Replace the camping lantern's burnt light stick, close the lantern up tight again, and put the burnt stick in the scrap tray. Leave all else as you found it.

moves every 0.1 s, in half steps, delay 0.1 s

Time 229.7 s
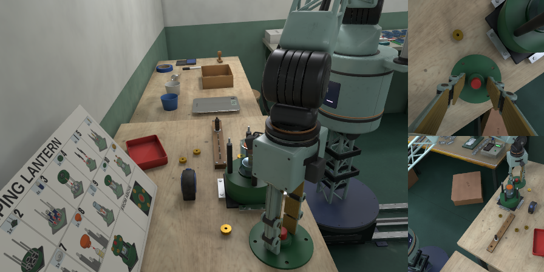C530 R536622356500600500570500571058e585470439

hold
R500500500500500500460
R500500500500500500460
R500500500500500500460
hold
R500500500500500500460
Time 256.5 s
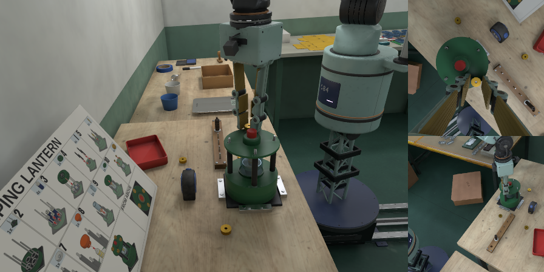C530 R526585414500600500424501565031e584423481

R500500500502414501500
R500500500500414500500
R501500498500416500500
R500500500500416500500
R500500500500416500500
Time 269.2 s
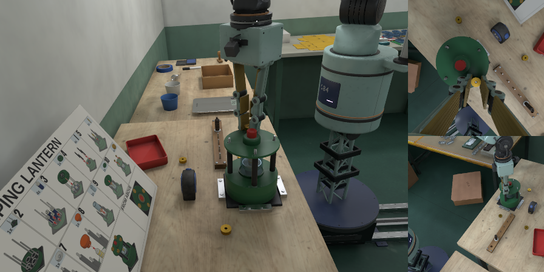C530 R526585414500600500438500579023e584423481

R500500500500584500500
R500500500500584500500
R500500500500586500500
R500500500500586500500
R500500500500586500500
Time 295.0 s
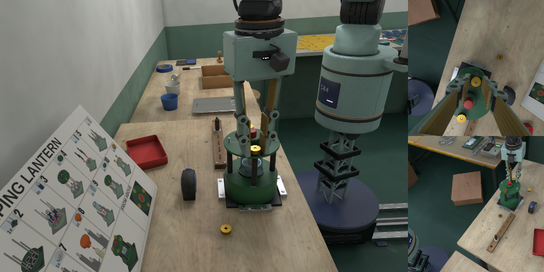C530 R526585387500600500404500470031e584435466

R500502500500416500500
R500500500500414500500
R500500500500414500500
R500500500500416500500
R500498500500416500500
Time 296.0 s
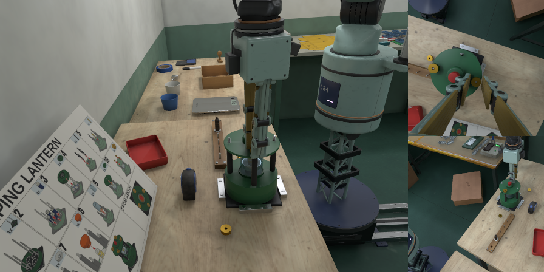C530 R526585387500600500527500404031e584435466

hold
hold
hold
hold
hold
R500498500500534500500
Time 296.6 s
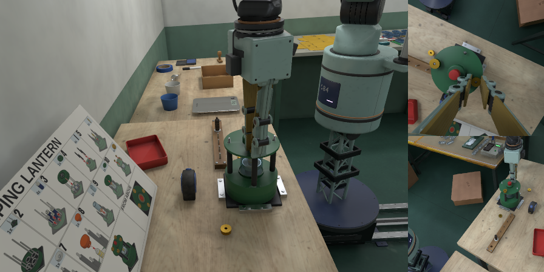C530 R526585387500600500528500404023e584435466

R500498500500568500500
R500498500500586500500
R500498500500586500500
R500500500500586500500
R500500500500586500500
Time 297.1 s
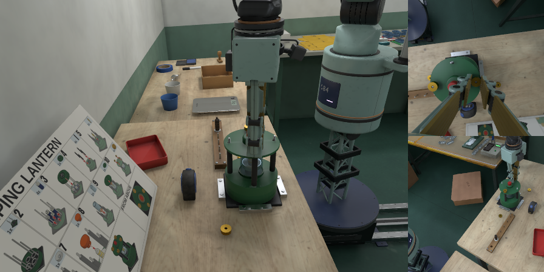C530 R526585387500600500460500408023e584435466

R500500500500586500500
R500500500500586500500
R500500500500586500500
R500500500500586500500
R500500500500586500500
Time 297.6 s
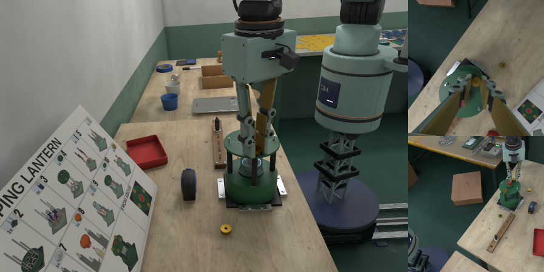C530 R526585387500600500407500462023e584435466

R500500500500586500500
R500500500500586500500
R500500500500586500500
R500500500500586500500
R500500500500586500500
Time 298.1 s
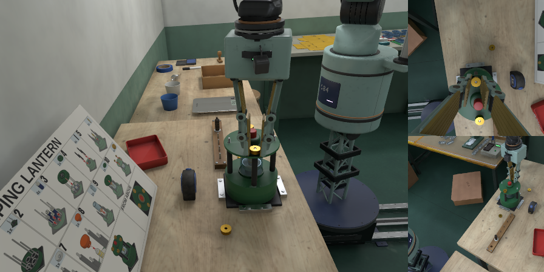C530 R526585387500600500407500538023e584435466

R500500500500586500500
R500500500500586500500
R500500500500586500500
R500500500500586500500
R500500500500586500500
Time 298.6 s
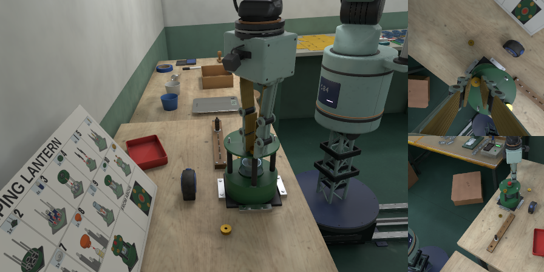C530 R526585387500600500453500588023e584435466

R500500500500586500500
R500500500500586500500
R500500500500586500500
R500500500500586500500
R500500500500586500500
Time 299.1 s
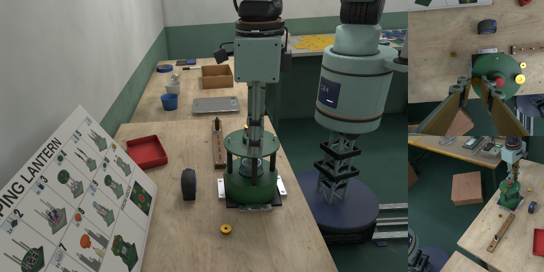C530 R526585387500600500528500596023e584435466

R500500500500586500500
R500500500500586500500
R500500500500586500500
R500500500500586500500
R500500500500588500500
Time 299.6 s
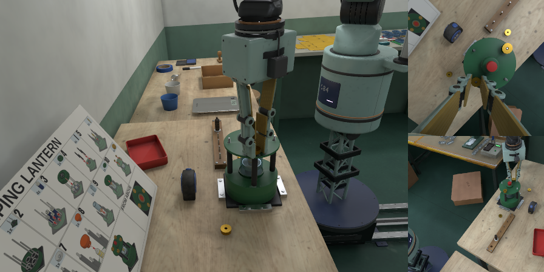C530 R526585387500600500587500549023e584435466

R500500500500580500510
R500500500500548500508
hold
hold
R500498500500492500500
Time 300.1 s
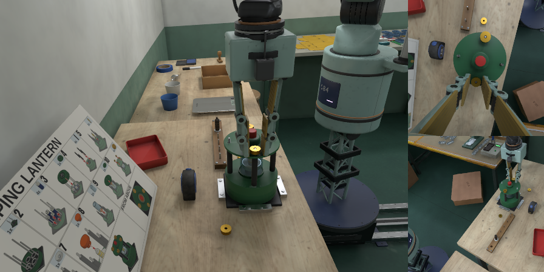C530 R526585387500600500600500506031e584436466

R500500500500462500500
R500500500500430500500
R500500500500416500500
R500500500500414500500
R500500500500412500500
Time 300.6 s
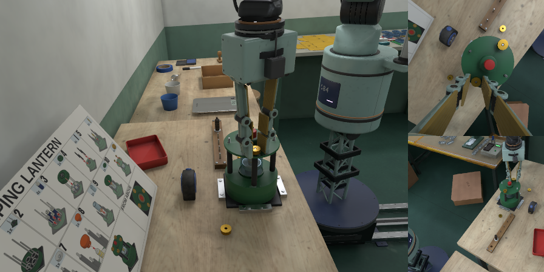C530 R526585387500600500582500558031e584435466

R500500500500412500500
R500500500500414500500
R500500500500414500500
R500500500500414500500
R500500500500414500500
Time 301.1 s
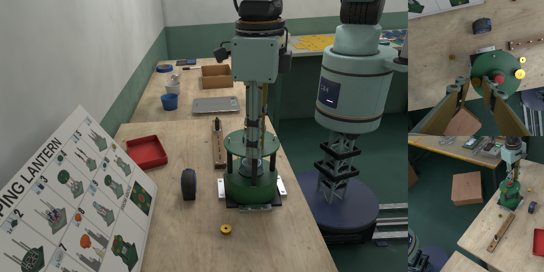C530 R526585387500600500525500597031e584435466

R500500500500414500500
R500500500500412500500
R500500500500412500500
R500500500500414500500
R500500500500414500500
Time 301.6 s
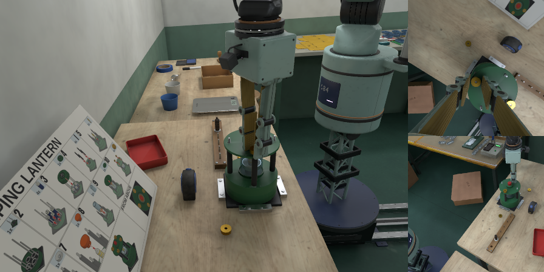C530 R526585387500600500443500582031e584435466

R500500500500414500500
R500500500502414501500
R500500500502414501500
R500502500500414500500
R500500500500414500500
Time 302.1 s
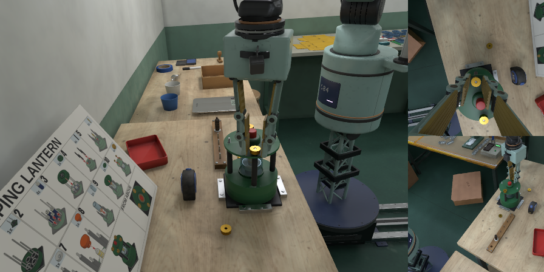C530 R526585387500600500402500518031e584435466

R500500500500414500500
R501500498500414500500
R500500500500414500500
R500500500500412500500
R500500500500412500500
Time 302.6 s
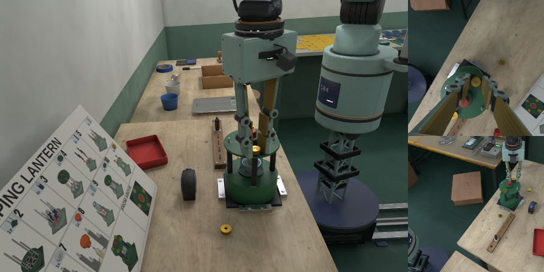C530 R526585387500600500417500444031e584435466

R499500502500414500500
R500500500500414500500
R500500500500414500500
R500500500500414500500
R500500500500414500500
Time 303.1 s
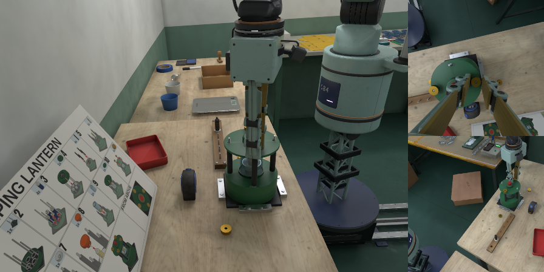C530 R526585387500600500481500402031e584435466

R500500500500414500500
R500500500500414500500
R500500500500412500500
R500500500500432500500
R500500500500466500500
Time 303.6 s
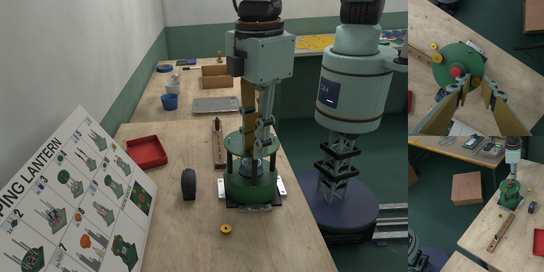C530 R526585387500600500548500412031e584435466

R500500500500490500500
hold
hold
hold
R500500500500490500500
R500500500500482500469
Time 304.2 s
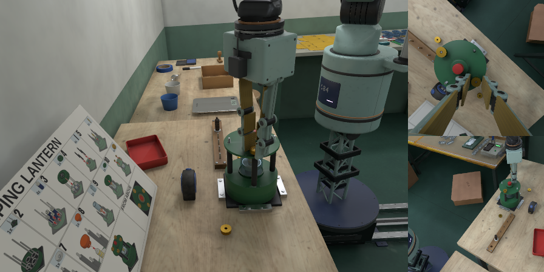C530 R526585387500600500556500417031e584435466

R500500500500486500500
R500500500500494500500
hold
hold
hold
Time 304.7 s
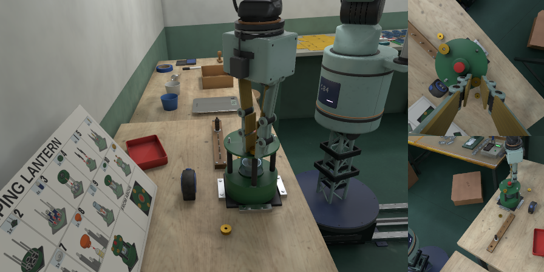C530 R526585387500600500563500422023e584435466

R500500500500506500500
R500500500500534500500
R500500500500566500500
R500500500500582500500
R500500500500584500500
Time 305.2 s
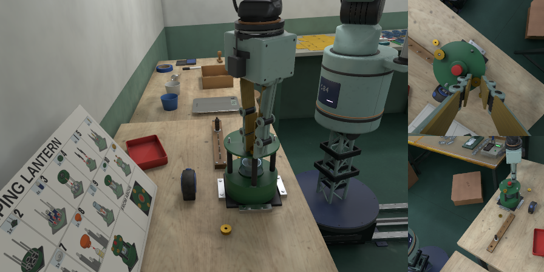C530 R526585387500600500543500410023e584435466

R500500500500584500500
R500500500500586500500
R500500500500586500500
R500500500500586500500
R500500500500584500500
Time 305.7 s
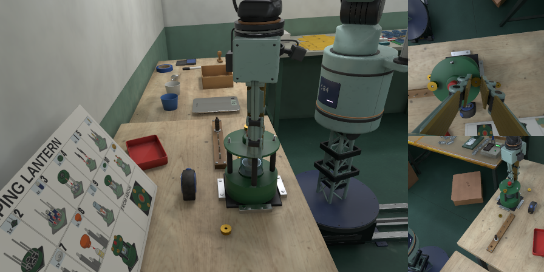C530 R526585387500600500461500408023e584435466

R500500500500584500500
R500500500500586500500
R500500500500586500500
R500500500500586500500
R500500500500586500500
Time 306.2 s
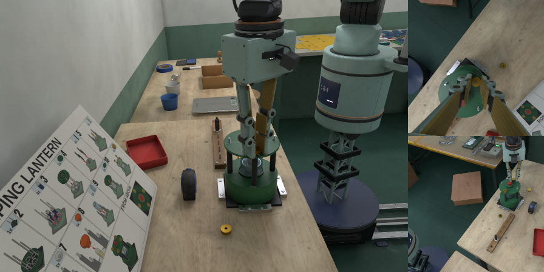C530 R526585387500600500408500460023e584435466

R500500500500584500500
R500500500500584500500
R500500500500584500500
R500500500500586500500
R500500500500586500500
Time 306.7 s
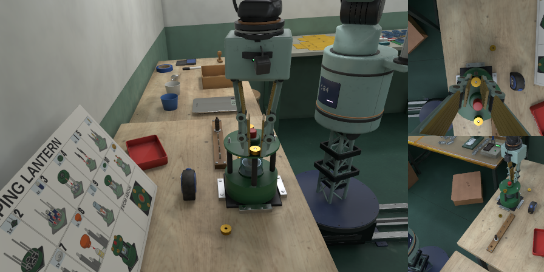C530 R526585387500600500406500535023e584435466

R500500500500586500500
R500500500500586500500
R500500500500586500500
R500500500500586500500
R500500500500586500500
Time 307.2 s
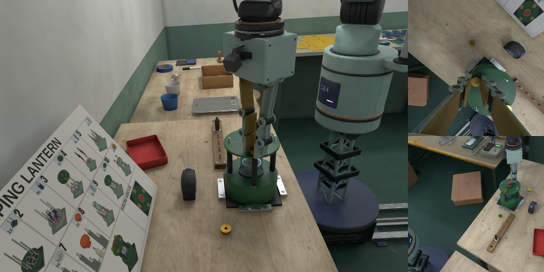C530 R526585387500600500450500587023e584435466

R500500500500586500500
R500500500500586500500
R500500500500586500500
R500500500500586500500
R500500500500586500500
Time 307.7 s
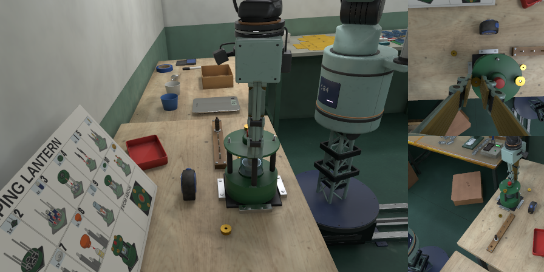C530 R526585387500600500531500595023e584436466

R500500500500586500500
R500500500500586500500
R500500500500586500500
R500500500500588500500
R500500500500584500500
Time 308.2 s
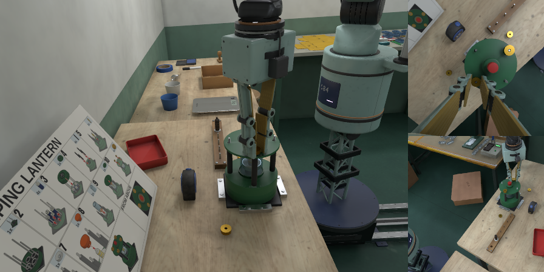C530 R526585387500600500584500554023e584436466

R500500500500578500500
R500500500500574500500
R500500500500572500500
R500500500500558500500
R500498500500532500500
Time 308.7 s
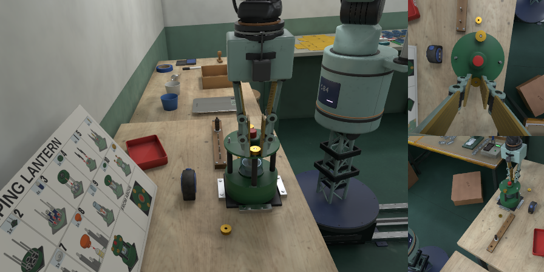C530 R526586387500600501599500484023e584436466

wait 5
R500496500
hold
hold
R500496500499500502513
hold
hold
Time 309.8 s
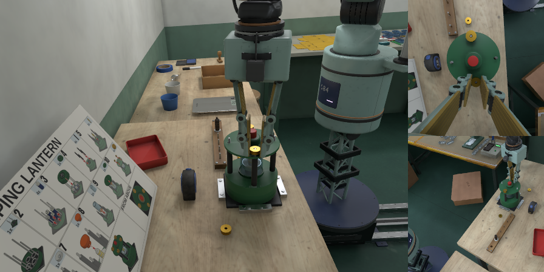C530 R526586387500600500597500476026e584436466

R500496500500500500500
hold
hold
R500492500
R500474500500498500500
R501454503500486500500
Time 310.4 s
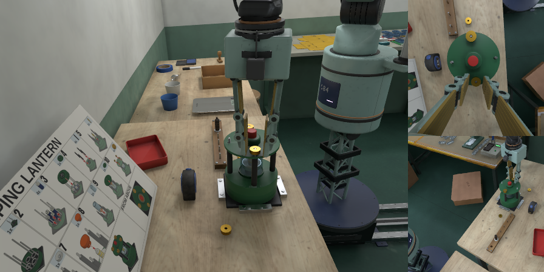C530 R526584387500600500597500476036e585434467

R500438509500460500500
R499438524500438500500
R497452550501428498500
R498476575501426498500
R496494588501424498500
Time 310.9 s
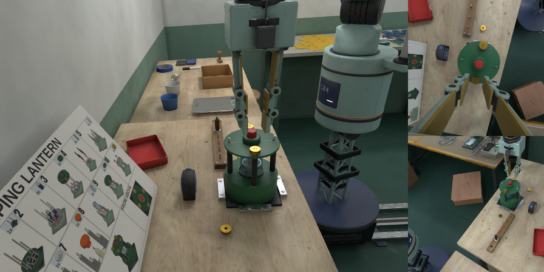C530 R525571394500600500598500520036e588424476

R496502588501424498500
R497508586503422499500
R497514586503422499500
R497522586502422501500
R496532583502424501500
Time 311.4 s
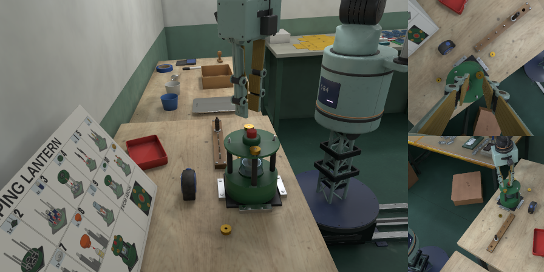C530 R525572414500600499568501574036e587417486

R497542577504424500500
R497552568504422500500
R496562556504422500500
R498572544503424499500
R500582531502424501500
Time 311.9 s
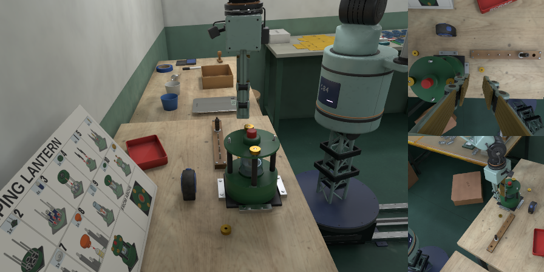C530 R523584432500600499505501600036e583416492

R500586518502422501500
R500586509502422501500
R499584502502424501500
R501582503499428502500
R502570501499438502500
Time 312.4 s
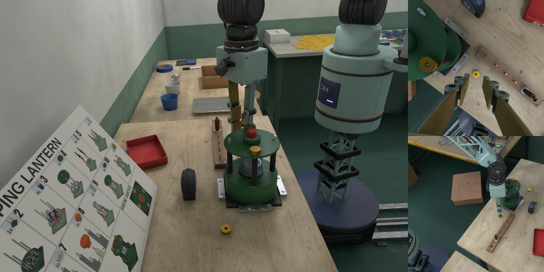C530 R523605437501600501440500580036e574426486

R500554500499454502500
R499532497499470502500
R500512500
hold
hold
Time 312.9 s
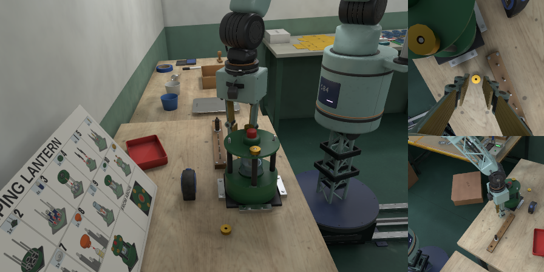C530 R523617437500600500415500553036e570433481

R500504500500496500500
R500508500500488500500
R500512500500482500500
R500514500500478500500
R500516500500478500500
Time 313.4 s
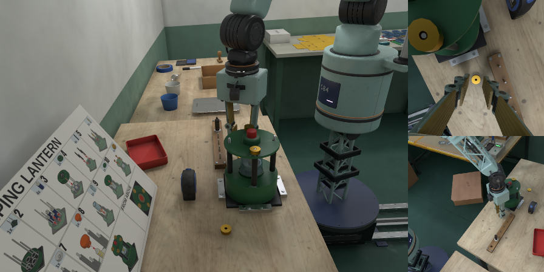C530 R523619437500600500411500545036e569435480

R500516500500484500500
R500516500500492500500
R500516500
R500512500
hold
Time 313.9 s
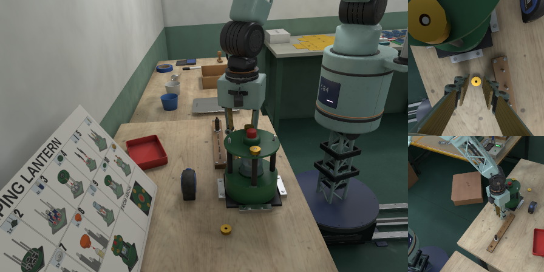C530 R523623437500600500407500536036e567437479

hold
R500500500500500500486
hold
hold
hold
hold
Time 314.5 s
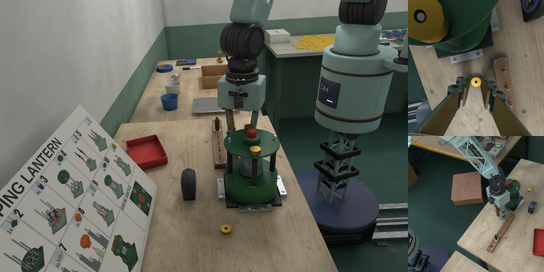C530 R524623437500600500407500536024e567437479

R500500500500500500497
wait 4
R500502500
hold
hold
R500486500500494500500
R500466500500486500500
R500440500500464500500
R500426500500442500500
R500420500500430500500
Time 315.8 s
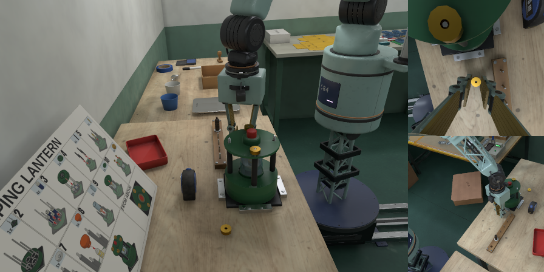C530 R523617437500600500403500524023e570433481

R500416500501426498500
R498416499501424498500
R497418496501422498500
R497418492500422500500
R497418485502424501500
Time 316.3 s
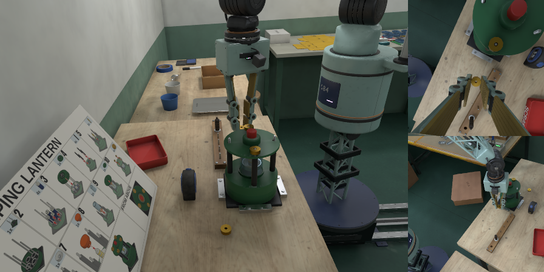C530 R523594437500600499412500453023e580419491

R495422475503424499500
R491426464501424498500
R486438452501422498500
R484448440500422500500
R481464427500424500500
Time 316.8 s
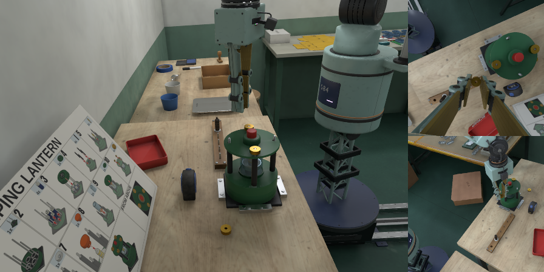C530 R521575428500600500462500407023e585415492

R479478422500424500500
R478492419500424500500
R478504419500424500500
R481522427497426501500
R484536440497432501500
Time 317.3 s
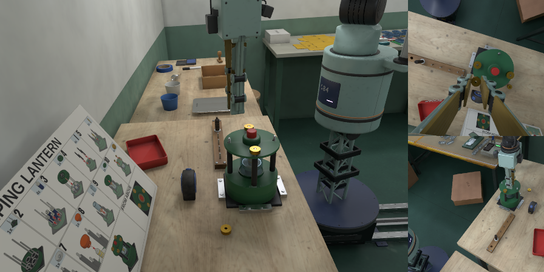C530 R516570410501600501523501403023e583422483

R491540464497446501500
R497536485497464501500
R498520499495482502500
hold
hold
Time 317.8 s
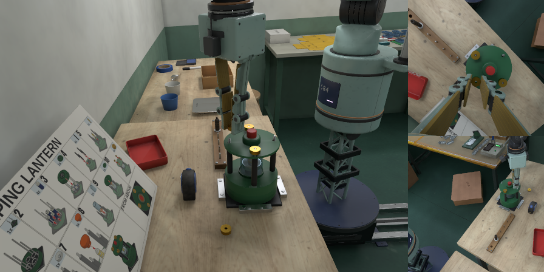C530 R514578402500600501561500421023e579430476

hold
R500502500
R496504498
R494506495
R492508494
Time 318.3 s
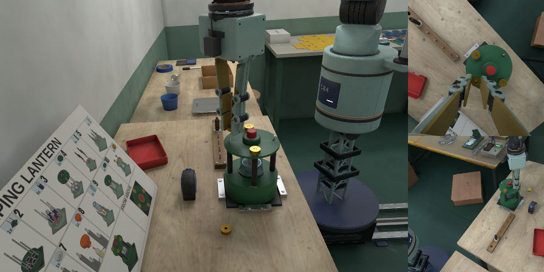C530 R514579402500600500561500421023e579430476

R492508494
R492508494
R494508495
R499508497
R500508500
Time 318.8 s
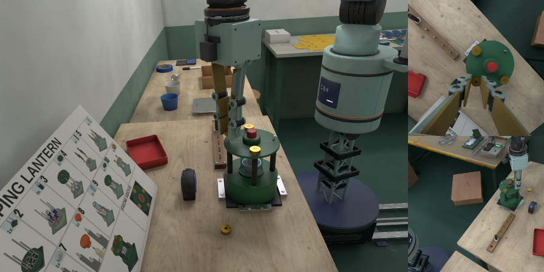C530 R512581400500600500561500420023e577432475

R500510500
R500512500
R500512500
R500508500
R500508500
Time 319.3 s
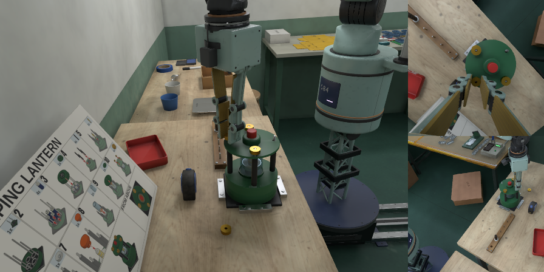C530 R512584400500600500561500420023e577433474

R500506500
hold
hold
R500502500500534500500
R500502500500568500500
